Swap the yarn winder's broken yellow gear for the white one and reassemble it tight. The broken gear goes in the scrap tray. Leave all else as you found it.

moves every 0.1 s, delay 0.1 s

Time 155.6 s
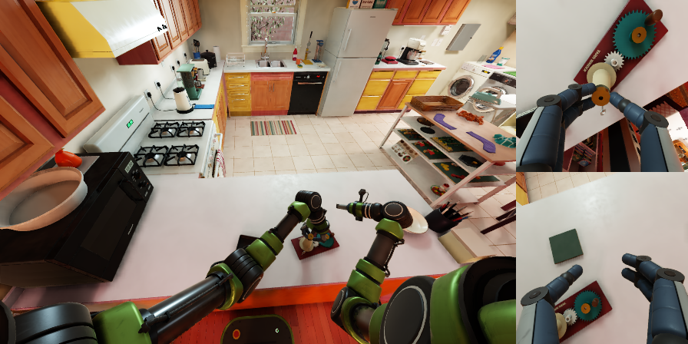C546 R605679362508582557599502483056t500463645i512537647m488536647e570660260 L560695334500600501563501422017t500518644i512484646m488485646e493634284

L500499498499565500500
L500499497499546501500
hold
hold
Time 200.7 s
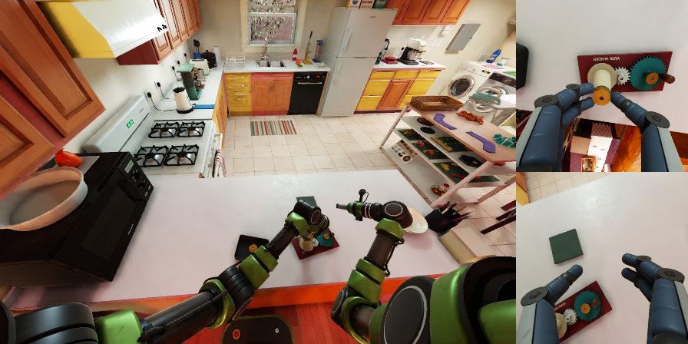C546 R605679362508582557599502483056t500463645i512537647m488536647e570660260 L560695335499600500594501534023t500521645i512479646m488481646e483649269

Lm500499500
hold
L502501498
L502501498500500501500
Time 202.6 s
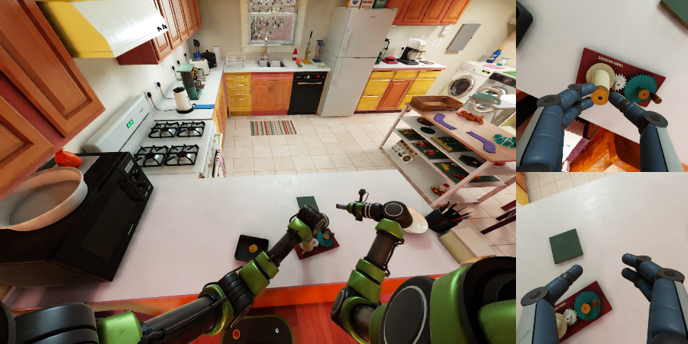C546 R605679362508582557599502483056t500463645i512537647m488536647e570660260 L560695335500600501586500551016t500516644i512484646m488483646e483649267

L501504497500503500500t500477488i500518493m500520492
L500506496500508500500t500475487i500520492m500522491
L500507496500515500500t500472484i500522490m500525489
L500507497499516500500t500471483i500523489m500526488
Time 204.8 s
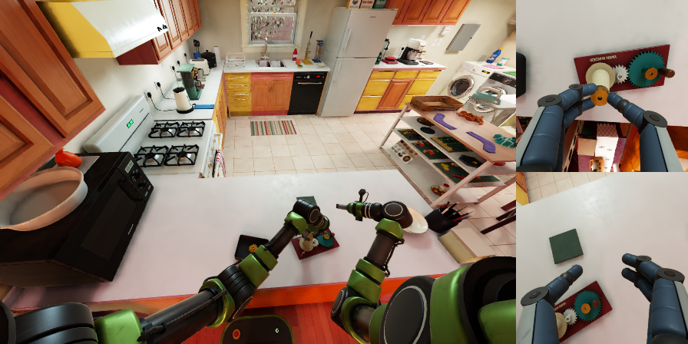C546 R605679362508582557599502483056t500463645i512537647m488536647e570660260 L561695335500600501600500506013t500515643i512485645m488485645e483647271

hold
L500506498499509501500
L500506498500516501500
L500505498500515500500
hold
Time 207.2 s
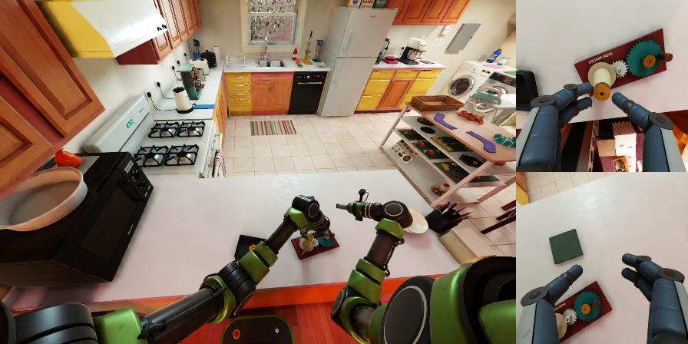C546 R605679362508582557599502483056t500463645i512537647m488536647e570660259 L558690333502600503598499482044t500531645i512471646m488470646e482648271

L453487474510512494500m500487500
L445491470511513494500t500504500i500493500m500495500
L441494468512513494500
L440495468512513495500
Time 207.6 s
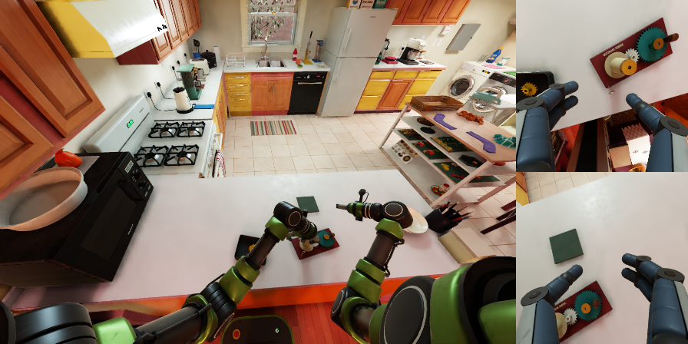C546 R605679362508582557599502483056t500463645i512537647m488536647e570660260 L541685325511598516594495467069t500544645i512458647m488458646e466658258

L440495468512513495500
L441495468511514495500
L440495468511514494500
L440495468512514494500
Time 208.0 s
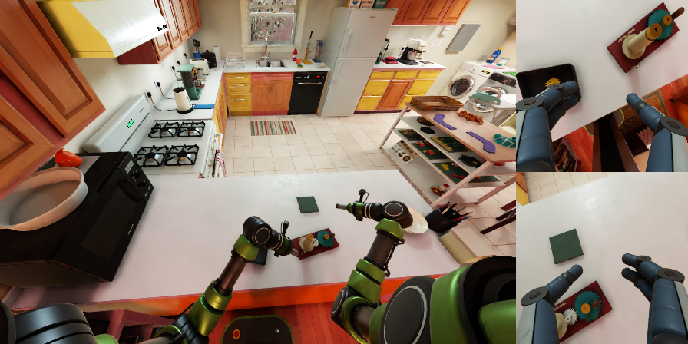C546 R606679362508582557599502483056t500463645i512537647m488536647e570660260 L519683314522594527587494451070t500544645i512457647m488457646e449663239

L440495468512513494500
L441495469512513494500
L443496470511513495500
L448496472510512495500
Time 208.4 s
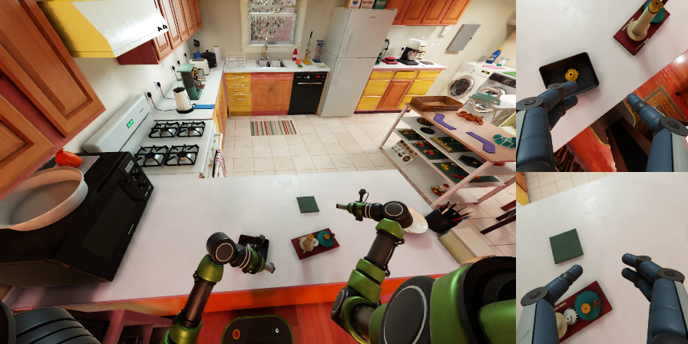C546 R606679362508582557599502483056t500463645i512537647m488536647e571660260 L498681304534587536578495437070t500544645i512457647m488457646e440661217

L458497476509510496500
L469498482507507497500
L482500489504504498500
hold
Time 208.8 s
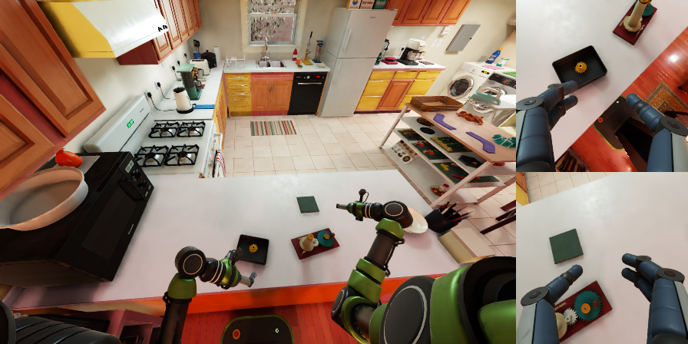C546 R606679362508582557599502483056t500463645i512537647m488536647e571660261 L485679298542582540571498430070t500544645i512457647m488457646e443658204

hold
L502501499500500501500
hold
hold
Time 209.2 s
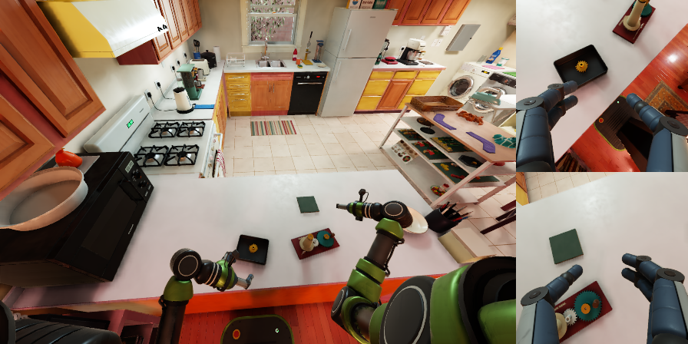C546 R606679362508582557599502483056t500463645i512537647m488536647e571660260 L485679297542582539571498429070t500544645i512457647m488457646e443658203

hold
hold
hold
hold
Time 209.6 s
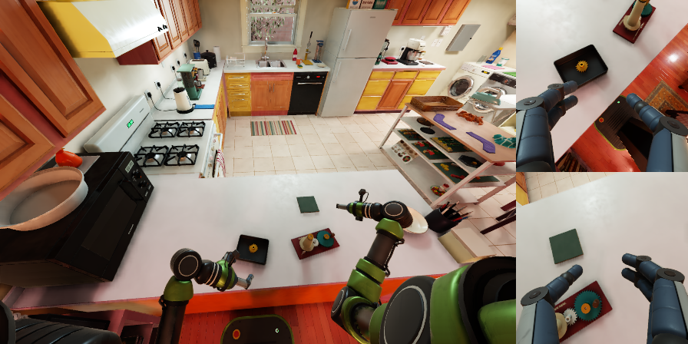C546 R606679362508582557599502483056t500463645i512537647m488536647e571660260 L485679298542582540571498429070t500544645i512457647m488457646e443658203

hold
hold
hold
hold
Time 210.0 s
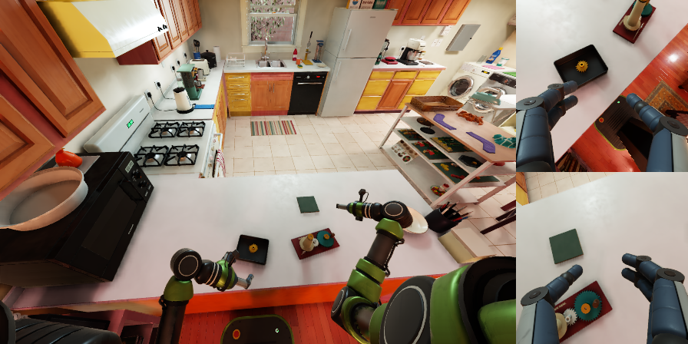C546 R606679362508582557599502483056t500463645i512537647m488536647e571660260 L485679298542582540571498429070t500544645i512457647m488457646e443658203

done
